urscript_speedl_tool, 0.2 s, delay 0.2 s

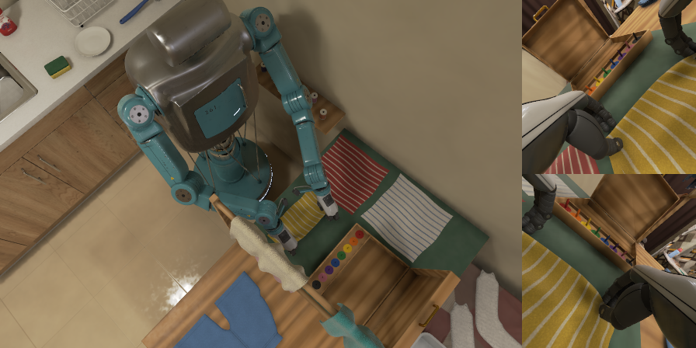R 26 1408 240, -1 100 0, 62 1 -79, 4, tips 16 41 121, 20 58 124, 4 61 124. L 175 1408 361, 0 100 1, -62 -1 79, 22, tips 15 -29 124, 21 -65 125, 4 -66 125. Base. Camera 2226, -5 94 35, 100 6 0

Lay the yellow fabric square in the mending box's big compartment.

speedl(in_tool([-0.001, -0.003, 0.000, 0.00, 0.00, 0.00]), a=5) # right
rq_move(216) # right
set_thumb([-0.002, -0.029, 0.006]) # right
set_index([-0.001, 0.018, 0.005]) # right
set_middle([0.000, 0.011, 0.005]) # right
speedl(in_tool([0.001, 0.008, -0.001, -0.02, 0.00, 0.00]), a=5) # left
rq_move(215) # left
set_thumb([0.000, -0.006, 0.001]) # left
set_index([0.000, 0.000, 0.000]) # left
set_middle([0.000, 0.010, 0.000]) # left
set_base([0.000, 0.000, 0.00])
